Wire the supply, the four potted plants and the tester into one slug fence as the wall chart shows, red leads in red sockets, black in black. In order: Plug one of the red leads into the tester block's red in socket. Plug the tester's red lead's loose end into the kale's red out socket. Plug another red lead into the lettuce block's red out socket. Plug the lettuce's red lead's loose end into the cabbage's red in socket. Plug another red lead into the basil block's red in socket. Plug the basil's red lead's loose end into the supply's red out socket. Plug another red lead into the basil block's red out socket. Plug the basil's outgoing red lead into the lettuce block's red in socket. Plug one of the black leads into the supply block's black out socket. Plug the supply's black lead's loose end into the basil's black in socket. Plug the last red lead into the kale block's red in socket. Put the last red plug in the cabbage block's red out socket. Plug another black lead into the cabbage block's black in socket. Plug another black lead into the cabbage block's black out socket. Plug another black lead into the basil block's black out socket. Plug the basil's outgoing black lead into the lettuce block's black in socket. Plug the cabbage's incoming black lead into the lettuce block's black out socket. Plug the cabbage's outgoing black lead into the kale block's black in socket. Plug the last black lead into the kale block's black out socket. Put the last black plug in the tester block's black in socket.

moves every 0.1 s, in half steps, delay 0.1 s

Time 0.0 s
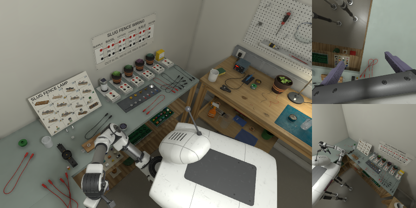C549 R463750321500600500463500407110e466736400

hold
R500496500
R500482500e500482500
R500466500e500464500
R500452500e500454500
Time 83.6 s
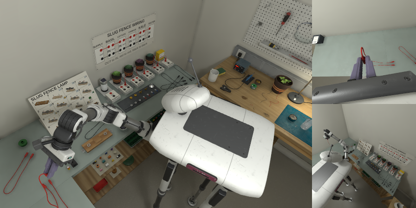C549 R422696330461576448420500560010e460717421

R545502600498516500500e507514586
R547502601498516500500e511514581
R547502601498516502500e517512579
R547502601500516502500e523512578
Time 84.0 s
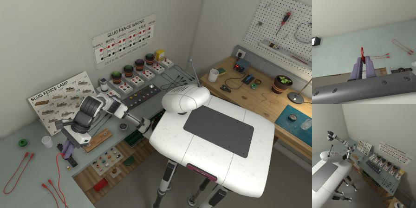C549 R431696350455574451427500568010e462720440

R547502601500516500500e526512574
R545500602498516500500e541504582
R545500602498516500500e554498589
R547500601500518500500e568494593
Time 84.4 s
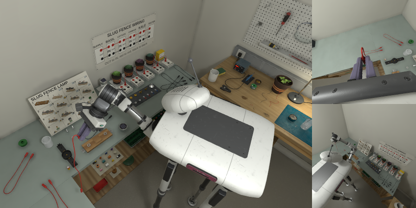C549 R441696371448573456435500576010e468722457

R547502601500516502500e578496592
R547502601500516502500e590500591
R547502601498516500500e600502586
R547500600498516500500e603506577
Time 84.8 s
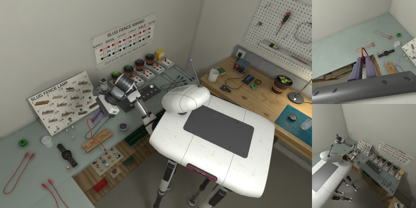C549 R451697393441572462445500584010e484722476

R547500600500516502500e608510571
R545502600500516502500e614514564
R545502600498516502500e629516556
R547502600498516502500e630520546
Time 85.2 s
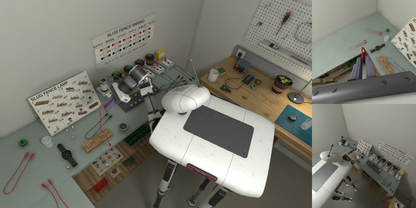C549 R462697414436570468455500590010e507724491

R547500601500516502500e626524535
R545500600500516502500e623526523
R545502600500516502500e618530515
R547502600498518502500e621528505
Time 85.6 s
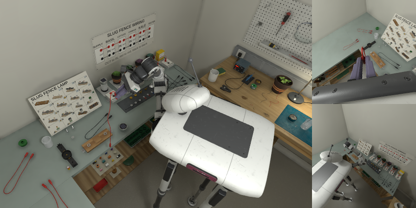C549 R472697435432569475466500594010e534729499

R547500601498518502500e626524492
R547500601500516502500e619522483
R545500600500516502500e597524481
R545502600500516502500e586522479
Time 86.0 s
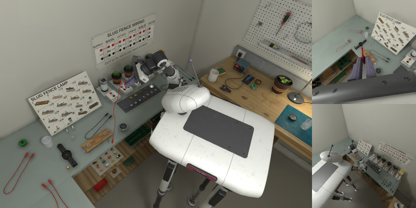C549 R482697456428567483478500597010e560735498

R545502600500516502500e582518473
R547500600500516502500e579512467
R547500600500518502500e563514471
R545500600500518502500e555510472
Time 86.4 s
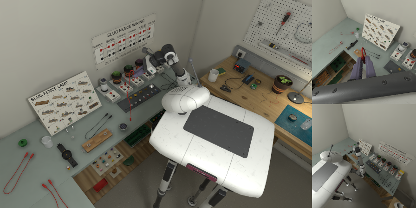C549 R492698477425566491489500599010e577739492

R545502602500518502500e547506473
R547504601500516504500e536510480
R547510598500516504500
R540528590500516502500
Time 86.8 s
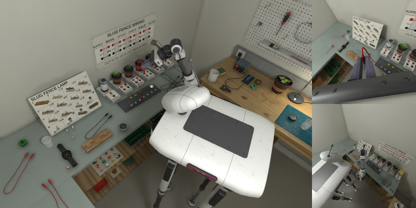C549 R502698498423564501501500600010e586741487

R532552577500518502500
R520580554502518502500
R506598534502518502500
R490600535500516504500
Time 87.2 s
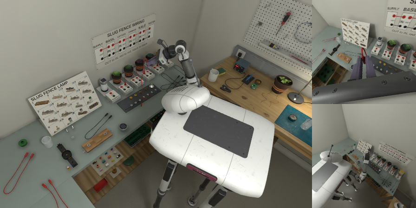C549 R509709514423563510513500599010e592751486

R481592548500516504500
R477584565500516502500
R476576573500516502500
R474572575500516502500
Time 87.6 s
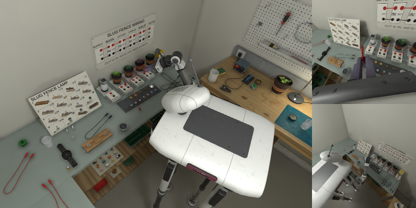C549 R506728524423561520525500597010e594767485

R472570577502516502500
R471568582502516504500
R471568584502518504500
R471566584500518502500
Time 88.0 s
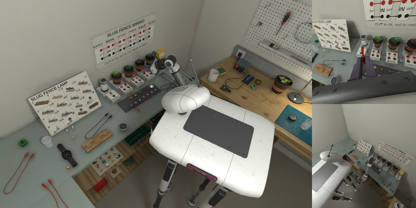C549 R501744541425560528536500593010e591777487

R471562584500518502500
R471562586502516504500
R471562588502516504500
R471562588502518502500
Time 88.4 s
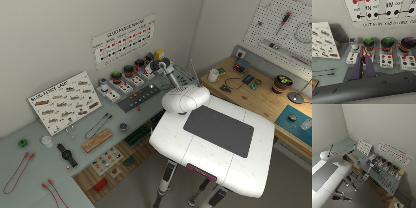C549 R495757558428558538546500589010e586783489

R469560588502518502500
R469560588502518504500
R471562588502518504500
R473566583502518502500
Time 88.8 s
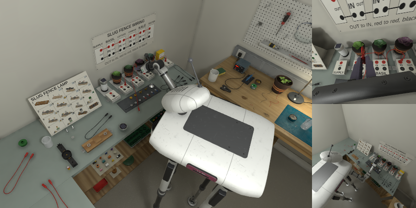C549 R489771577432556547557500582010e579788493

R474572575502516502500
R478584561502516504500
R485588546502516504500
R493560525502512502500
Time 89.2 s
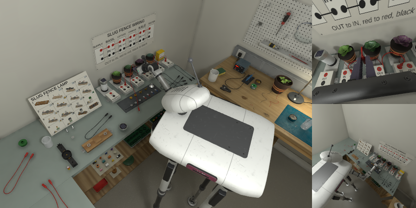C549 R484786592437555555566500575010e571793495

hold
hold
hold
hold
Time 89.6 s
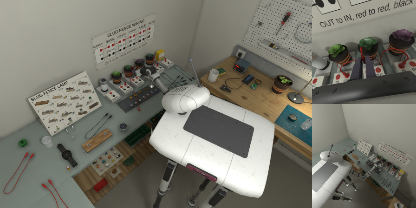C549 R483794595439554559570500572010e569797494

R500542500
R500578502500502500500
R500578502
R500548500
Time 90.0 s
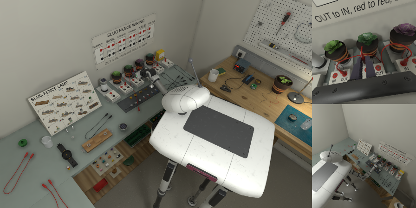C549 R483802596440554559570500572010e569801493

R500522500
R500508500
hold
hold
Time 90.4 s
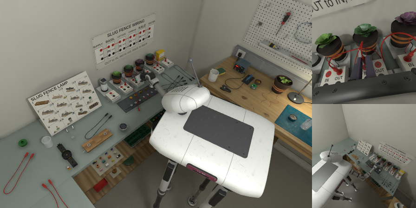C549 R483808596440554559570500571010e569804491

hold
R498508496498500498500
R497516492496500496500
R497518494496500496500
R498514498
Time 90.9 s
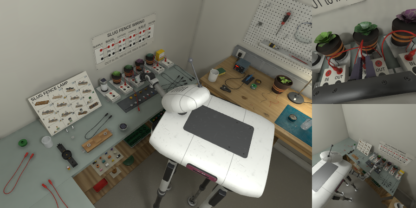C549 R483810595441555558570500571010e569805491

R498512500
R500512500
R500512500
R500514500
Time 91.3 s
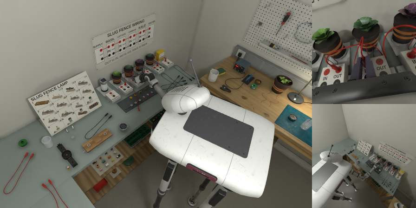C549 R482813595441556558570500571010e568805491

R500514500
R500514500
hold
R500508500
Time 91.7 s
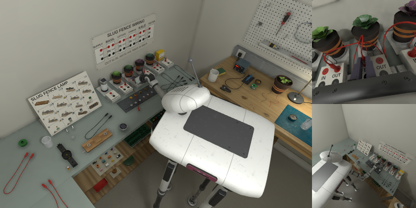C549 R483814595441556558570500571010e568806490

hold
hold
R500516500
R498524500
R498528500
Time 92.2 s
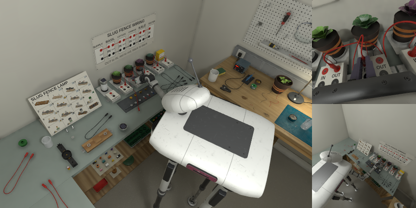C549 R483814595440555559570500571010e568807490

R498532500
hold
R498522500
R498512502
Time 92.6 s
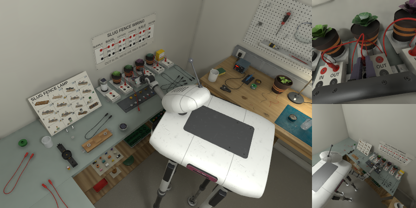C549 R483816594440554559570500571010e568808489

R498504500
R498500500
R498498500
hold
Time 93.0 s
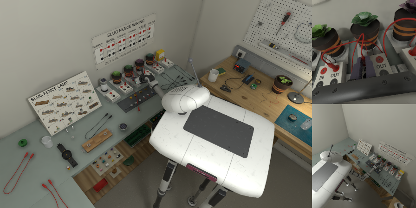C549 R483816595441556558570500571010e568807490

R500498500
hold
hold
R500498500500500500514
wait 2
R500498500
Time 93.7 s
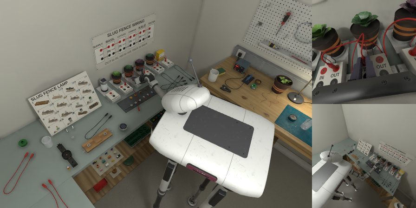C549 R483816595441557558570500571013e568807490

hold
hold
R504498498
R507492493
R516486484
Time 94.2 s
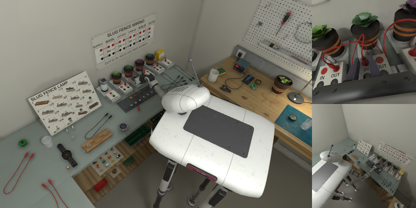C549 R483815594441556558570500571024e568807490

R525476475498500496500
R533468468491504491500
R535464466482508482500
R535464468475510477500
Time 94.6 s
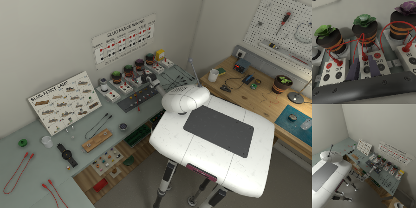C549 R487810590444560557571500570024e573805489

R531460470473510475500
R529458471471510475500
R529456471471510475500
R529458469469512475500
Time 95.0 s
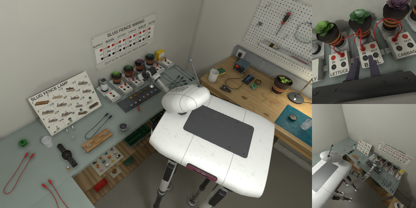C549 R494802583459578548576500565024e575792494

R526460463469512475500
R522466457469510477500
R517472450469510477500
R512480446469510477500
